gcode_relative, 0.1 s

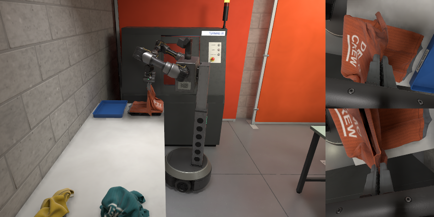R 458 -104 275, 2 1 -100, 97 25 2, 4. L 407 100 275, 2 1 -100, 97 24 2, 3. Base. Camera -221 2066 934, 22 -90 -39, -97 -24 1

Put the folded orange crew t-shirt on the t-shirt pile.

T1 G91 G1 X8.7 Y2.0 Z-8.8 A0.0 B0.0 C0.0 S5.8
T2 G91 G1 X8.4 Y2.6 Z-8.7 A0.0 B0.0 C0.0 S4.9
